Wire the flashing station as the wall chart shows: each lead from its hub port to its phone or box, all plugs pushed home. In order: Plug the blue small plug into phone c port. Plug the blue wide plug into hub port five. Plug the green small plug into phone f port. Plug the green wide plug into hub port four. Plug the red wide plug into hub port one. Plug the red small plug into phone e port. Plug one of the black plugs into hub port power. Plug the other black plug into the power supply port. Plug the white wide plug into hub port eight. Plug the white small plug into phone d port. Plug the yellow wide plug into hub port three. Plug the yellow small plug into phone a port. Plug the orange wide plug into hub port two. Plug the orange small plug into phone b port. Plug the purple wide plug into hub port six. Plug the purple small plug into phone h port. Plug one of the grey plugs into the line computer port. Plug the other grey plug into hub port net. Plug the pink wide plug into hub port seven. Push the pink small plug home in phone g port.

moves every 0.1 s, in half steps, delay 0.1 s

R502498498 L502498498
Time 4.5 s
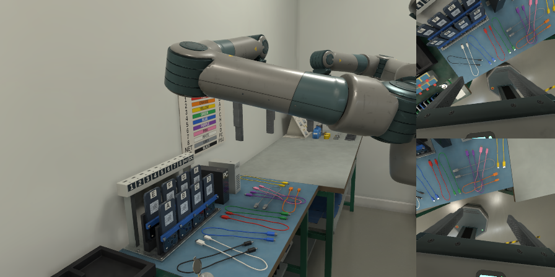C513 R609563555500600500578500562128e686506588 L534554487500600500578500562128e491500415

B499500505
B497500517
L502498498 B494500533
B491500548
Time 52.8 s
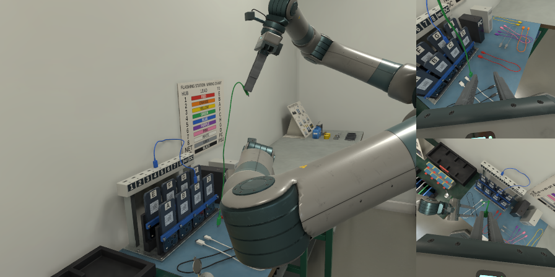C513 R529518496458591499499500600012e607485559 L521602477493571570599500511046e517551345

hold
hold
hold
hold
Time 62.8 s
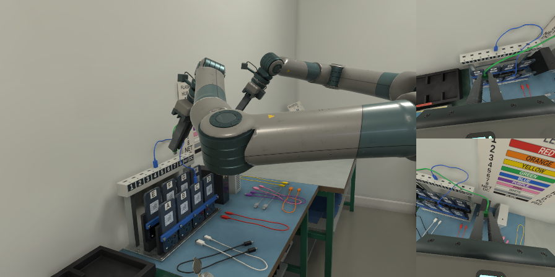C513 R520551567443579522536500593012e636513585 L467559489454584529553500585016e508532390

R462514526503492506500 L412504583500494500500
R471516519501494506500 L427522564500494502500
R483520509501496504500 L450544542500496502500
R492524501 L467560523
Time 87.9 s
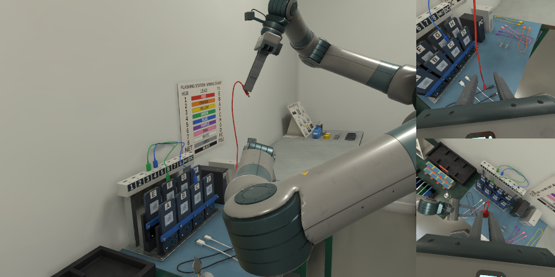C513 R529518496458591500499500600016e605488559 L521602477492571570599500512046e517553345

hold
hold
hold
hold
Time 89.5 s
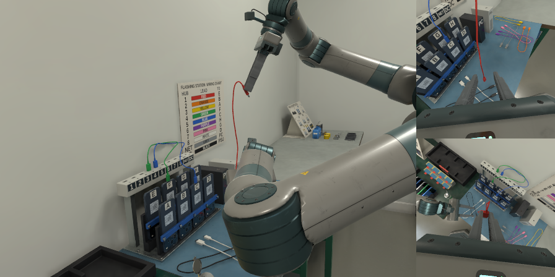C513 R529518496458591500499500600016e605488559 L521602477492571570599500512046e517553345

hold
hold
hold
hold
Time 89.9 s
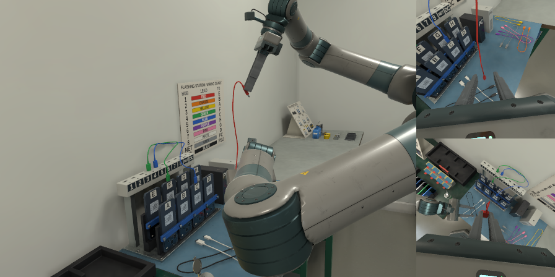C513 R529518496458591500499500600016e605488559 L521602477492571570599500512046e517553345

hold
hold
hold
hold
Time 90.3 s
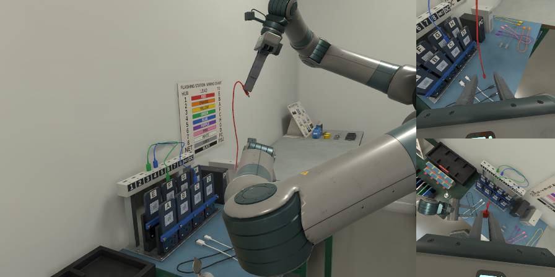C513 R529518496458591500499500600016e605488559 L521602477492571570599500512046e517553345

hold
hold
hold
hold
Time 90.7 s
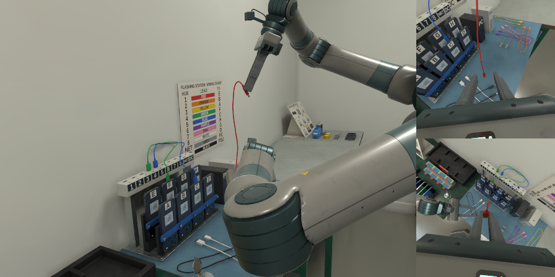C513 R529518496458591500499500600016e605488559 L521602477492571570599500512046e517553345

hold
hold
hold
hold
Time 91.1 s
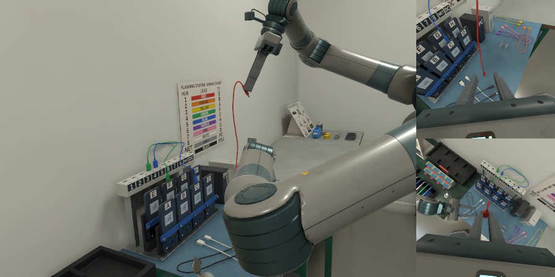C513 R529518496458591500499500600016e605488559 L521602477492571570599500512046e517553345

hold
hold
hold
hold
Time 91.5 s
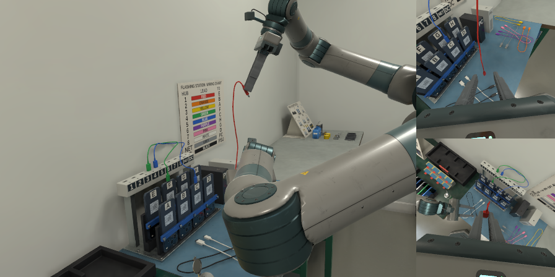C513 R529518496458591500499500600016e605488559 L521602477492571570599500512046e517553345

hold
hold
hold
hold
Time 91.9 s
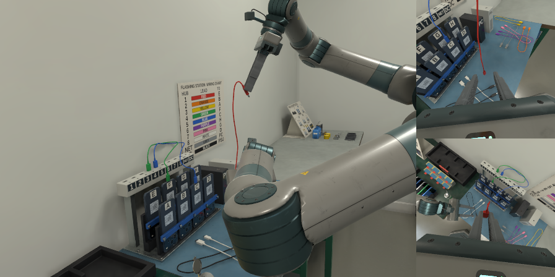C513 R529518496458591500499500600016e605488559 L521602477492571570599500512046e517553345

hold
hold
hold
hold
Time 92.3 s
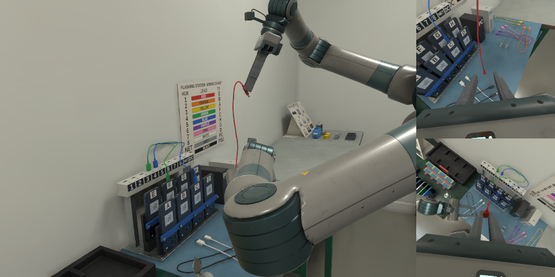C513 R529518496458591500499500600016e605488559 L521602477492571570599500512046e517553345

hold
hold
hold
hold
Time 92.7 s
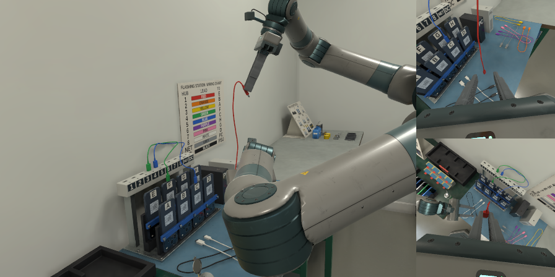C513 R529518496458591500499500600016e605488559 L521602477492571570599500512046e517553345

hold
L507506505498492500500
L512518510494480501500
L518538522492458499500
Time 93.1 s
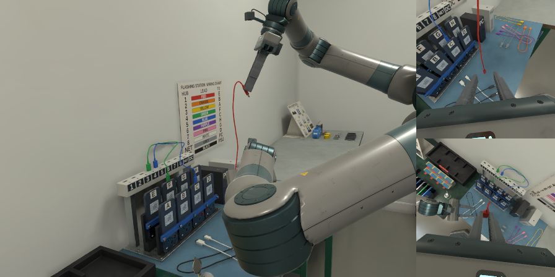C513 R529518496458591500499500600016e605488559 L521603477490571570599500514046e517554346

L521554533488440498500
L520564539487424496500
L517568544487416494500
L510570541487414492500
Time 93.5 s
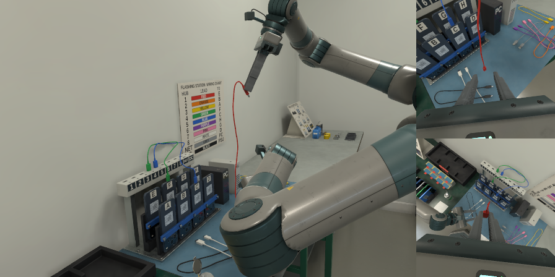C513 R529518496458591500499500600016e605488559 L524613483470576557588500548046e517566361

L502566540489420492500
L491556534489436494500
L481544531491456495500e518520592
L472530527493476497500e499486559
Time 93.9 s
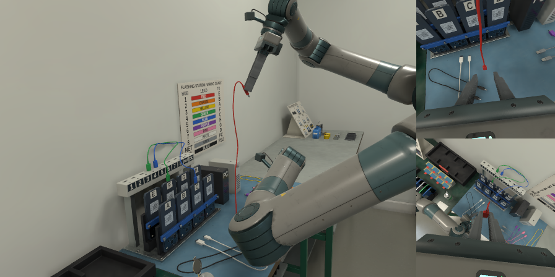C513 R529518496458591500499500600016e605488559 L523625490453582532557500582046e522580391

L467518523496490499500
L473510518496496501500
L480504513
L489500508
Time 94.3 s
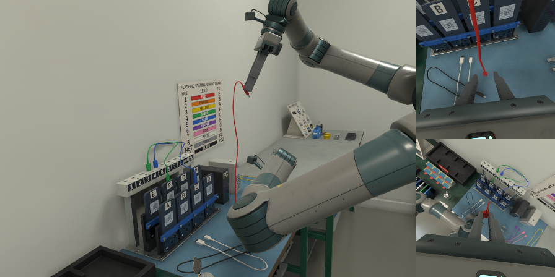C513 R529518496458591500499500600016e605488559 L518628494451583528553502585046e521578395

hold
hold
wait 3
L502500498
L501500496
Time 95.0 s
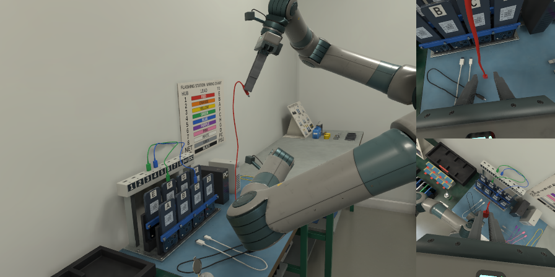C513 R529518496458591499499500600016e605488559 L517628494451583528553503585046e521577396

hold
hold
hold
L496498503500506500500
L493498505500510500460
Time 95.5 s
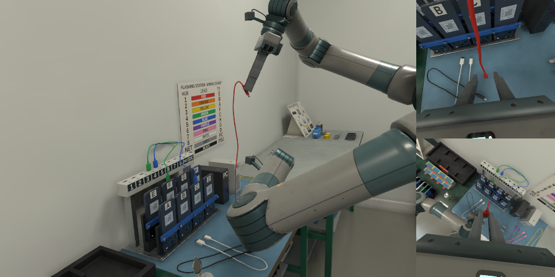C513 R529518496458591499499500600016e605488559 L517628494451583528553503585046e521577396

L495498505500508500460
L498498502500504500463
hold
hold
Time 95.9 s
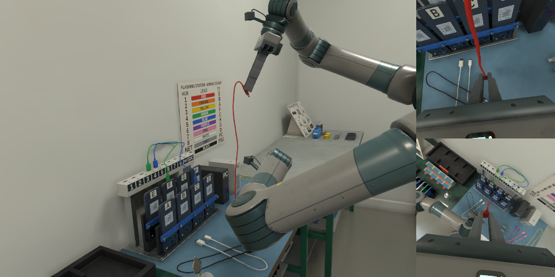C513 R529518496458591499499500600016e605488559 L516628495453583530556503582012e520576395

hold
R488496512 L497488492
R472492531 L494476485502500502500
R448490557500502500500 L485456468504500501500
R433488575500504502500 L476440453506500501500
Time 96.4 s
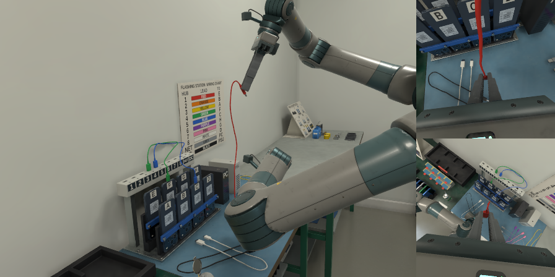C513 R524517501458591499499500600016e605489559 L515625493452582531556502582012e519574392

R439492574501510504500 L467426430506500501500
R457496559501516506500 L460418413504498501500
R484500539503522508500 L454414398
R504502524503526508500 L452414390500496500500
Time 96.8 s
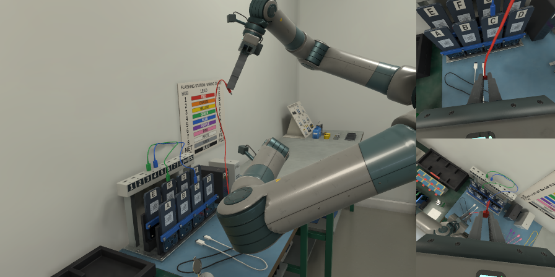C513 R515516512456590503507500600016e605490560 L508611479451581533556500583012e515566376

R514506514501528508500e511494508 L450414384500496500500
R516510512501528508500 L448414385e502440382
R516514510501528508500 L446412385500496500500
R516522510501526508500 L446412389
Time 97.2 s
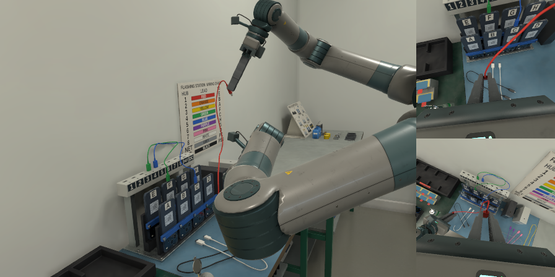C513 R517518514453588510522500598016e606489561 L500598461451581532555500584012e514557360

R515540504503522508500 L443408394
R512562498503518508500 L440404400
R509584493504514510500 L439398406498502500500
R506600489504512510500 L437398411498504500500
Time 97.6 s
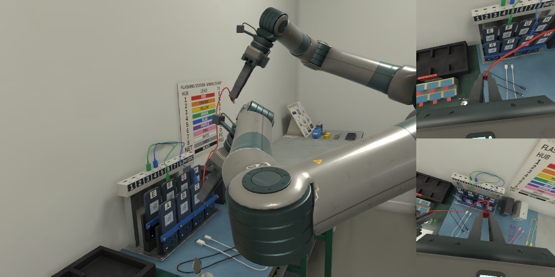C513 R519528514451585519536500593016e607493563 L488580441451581532554500584012e519543336

R506602487504510510500 L438400417500504500500
R506596487503508508500 L442406424500504500500
R506574489501506508500 L454424440
R505552493501504506500 L469446458500502502500
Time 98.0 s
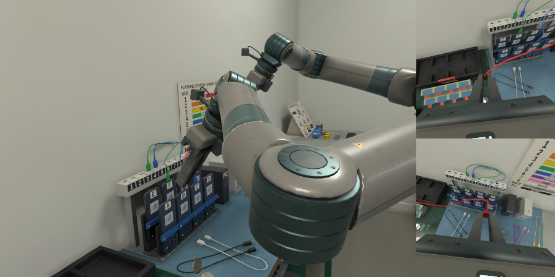C513 R519543512448582523540500592016e605499564 L479566428452581533556500583012e523536327

R506528497 L486468478
hold
hold
hold
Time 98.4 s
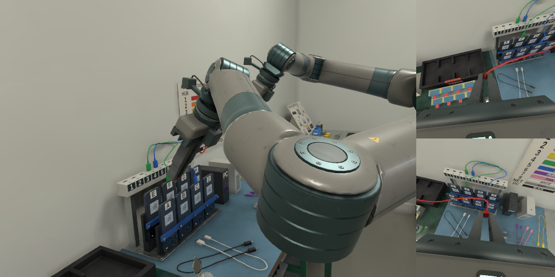C513 R520548511446581524541500591016e604503565 L476561424452581534557500582012e525533323

L502498500
hold
B501503500
B504513500
B509526500
B514538499
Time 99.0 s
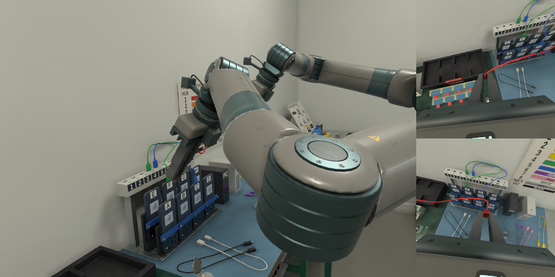C513 R518548510446581524541501591016e600504561 L474560422451581533557501582012e521533319

B517548499
B518554499
B519556499
R506496499 B519554499
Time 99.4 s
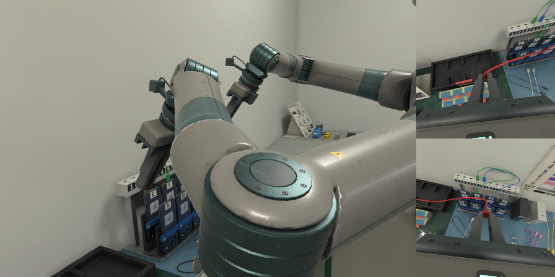C513 R499549494447581524542500591016e582503545 L455561407452581534557500582012e503533303

B517549499
B514541499
B510530500
L507494505 B506517500
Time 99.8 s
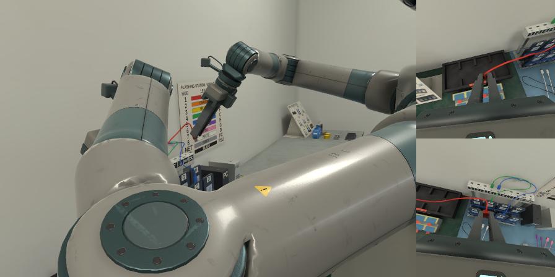C513 R484549480447581525542500591016e568503532 L439561393452581534557499582012e488533291

hold
hold
hold
hold
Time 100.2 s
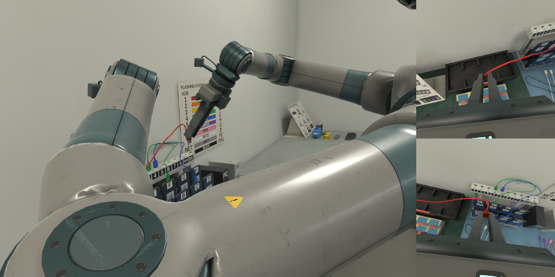C513 R482548479446581525542500591016e567503531 L438561392452581534557500582012e486533290

hold
hold
hold
hold
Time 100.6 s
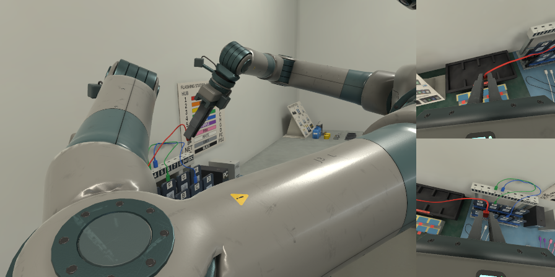C513 R482549478447581525542500591016e567504531 L437561391452581534557500582012e487533290

hold
hold
hold
hold
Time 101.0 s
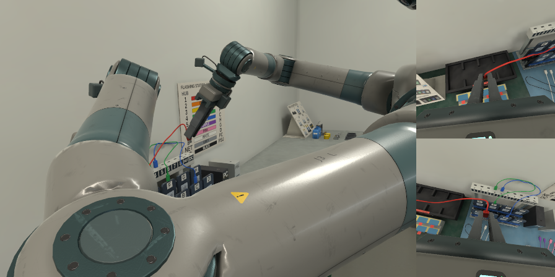C513 R482548478446581525542500591016e567503531 L438561391452581534557500582012e487533290

R488500502500500502500 L494494501
R466504503503502506500 L482490503500502502500
R432512503504504510500 L460484502503506504500
R399516504506506513500 L440480503503508504500
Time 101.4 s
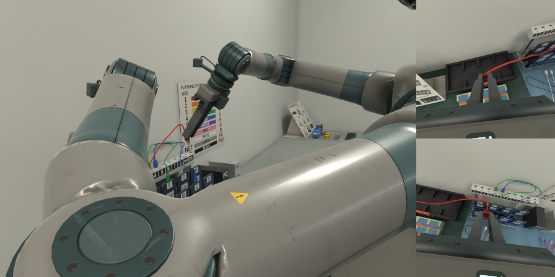C513 R480549478446580525542500591016e566504530 L436560391452581534557500582012e486533290

R375520503509506517500 L425476502505510505500
R363520505511506519500 L419474502505510505500
R361524506511506521500 L417474503505510507500
R365524505509506521500 L421474502503508508500
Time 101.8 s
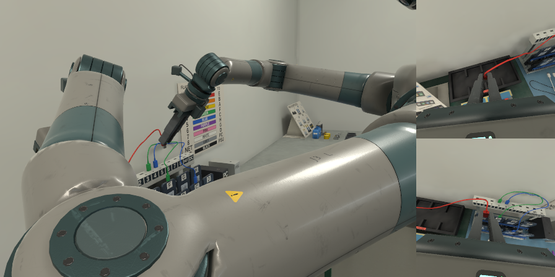C513 R459553479441575530546500589016e556508522 L424557392452579538562499578012e486533291

R384532506507506517500 L436484502503508506500
R408542508506504513500 L452494501
R439554510 L474508502
R465564510503500506500 L490516502
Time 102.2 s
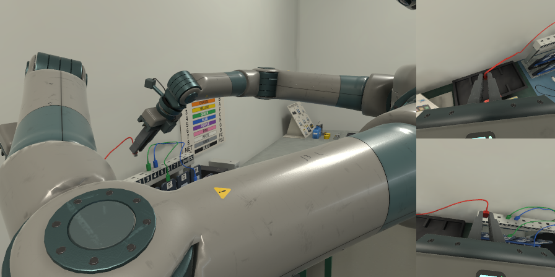C513 R438559480436568536549500587016e547513510 L411555392453577542566499575012e484533295

R479568511 L500522500500500502500
R487566510 L502522502
R491550507 L502520500
R495536505 L502514500
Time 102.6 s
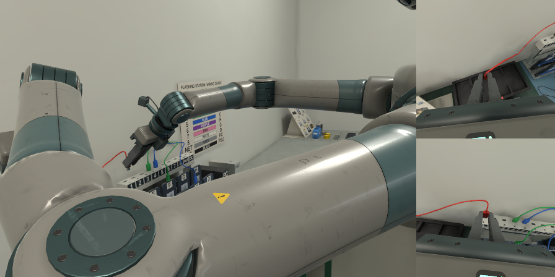C513 R432570481435566537549500587016e544521508 L410558392452577543566500575012e484535294

hold
R502506502 L504500501
hold
hold
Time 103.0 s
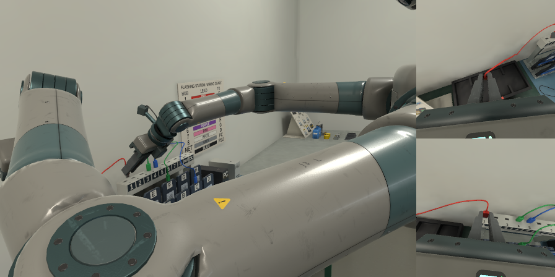C513 R431575482435566537549500587016e544524508 L409561392452577543566500575012e484535294

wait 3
R504498501 L504496501
R505498503 L507494503
hold
L505496503
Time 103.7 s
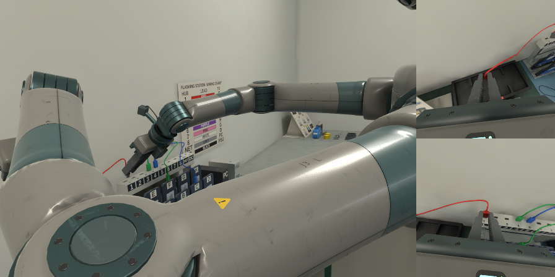C513 R431575482435566537549500587016e544524508 L410561392452577543566500575012e484535294

hold
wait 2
R500504500
R498510500
R494514503
